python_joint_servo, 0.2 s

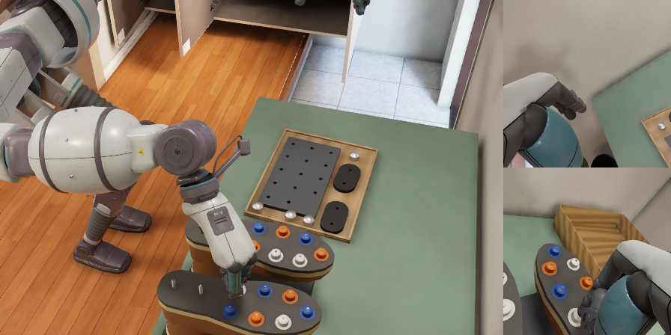R joints -29 98 76 88 62 -78 57, 730 -737 195, 2 0 -100, 65 -76 2, 0, tips 30 54 100, 26 60 154, 8 54 93. L joints 142 27 -75 100 72 -97 70, 758 -22 348, 0 0 -100, -100 0 0, 119, tips 22 14 152, 30 -130 154, 6 -130 154. Torso joints 270. Base. Camera 922 -1331 1052, -19 70 -69, 97 26 0
right.servo_j([-0.503, 1.719, 1.320, 1.544, 1.086, -1.361, 0.998])
right.gripper.move(0.000)
right.move_thumb(0.030, 0.054, 0.100)
right.move_index(0.026, 0.060, 0.154)
right.move_middle(0.008, 0.054, 0.093)
left.servo_j([2.474, 0.470, -1.316, 1.753, 1.249, -1.701, 1.219])
left.gripper.move(0.119)
left.move_thumb(0.022, 0.014, 0.152)
left.move_index(0.030, -0.130, 0.154)
left.move_middle(0.006, -0.130, 0.154)
torso.move(0.270)
base.move(0.000, 0.000, 0.000)

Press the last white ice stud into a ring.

right.servo_j([-0.517, 1.720, 1.305, 1.538, 1.091, -1.347, 1.000])
right.move_thumb(0.030, 0.055, 0.100)
right.move_index(0.026, 0.059, 0.154)
right.move_middle(0.008, 0.054, 0.094)
left.servo_j([2.473, 0.464, -1.319, 1.745, 1.248, -1.700, 1.216])
